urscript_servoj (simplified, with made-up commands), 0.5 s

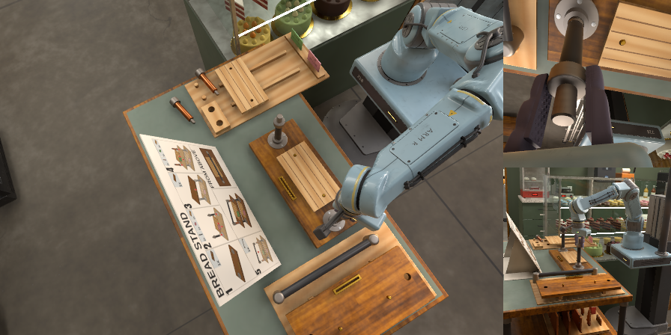R joints -54 49 -45 74 -122 -83 6, 581 314 158, 0 0 -100, 45 -89 0, 31. Torso joints 523. Base. Camera 799 329 853, -11 -30 -95, -87 49 -5
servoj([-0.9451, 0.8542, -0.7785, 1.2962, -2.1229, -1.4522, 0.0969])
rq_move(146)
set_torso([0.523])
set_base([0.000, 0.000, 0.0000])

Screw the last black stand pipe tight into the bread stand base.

servoj([-1.0500, 0.8870, -0.9495, 1.3594, -1.9819, -1.4908, 1.0664])
rq_move(255)
set_base([0.000, 0.000, -0.0002])
